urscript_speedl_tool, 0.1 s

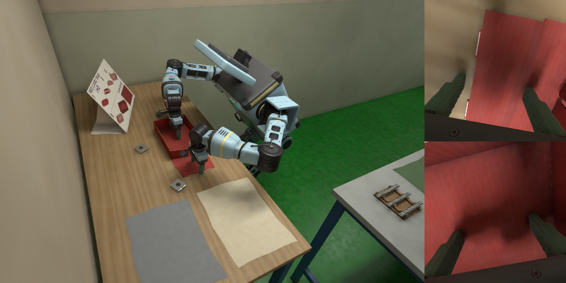R -155 873 1133, 0 100 0, -47 0 89, 90. L -19 870 875, -2 100 5, -47 -6 88, 80. Base. Camera 1688, 4 63 77, 100 -6 0

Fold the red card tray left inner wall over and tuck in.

speedl(in_tool([0.000, 0.000, 0.000, 0.00, 0.00, 0.00]), a=5) # right
rq_move(45) # right
speedl(in_tool([0.000, 0.005, 0.012, 0.00, 0.00, 0.00]), a=5) # left
rq_move(71) # left
set_base([0.000, 0.000, 0.00])
